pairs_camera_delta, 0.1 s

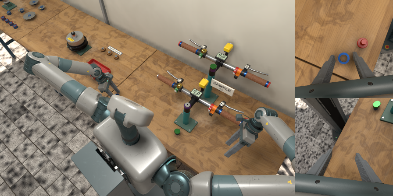R 398 250 1137, -39 67 63, 34 -54 77, 71. L -210 -20 1580, 43 56 71, -17 82 -55, 55. Base. Camera 1279, -9 -57 -82

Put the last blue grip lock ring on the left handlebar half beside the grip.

R: position x=+0 y=+0 z=+0 rotation rx=+0.0 ry=-0.1 rz=+0.0 | L: position x=+0 y=+0 z=+0 rotation rx=-0.3 ry=-0.4 rz=+0.3 grip=-40 | base forward=+0 left=+0 turn_left=+0.0
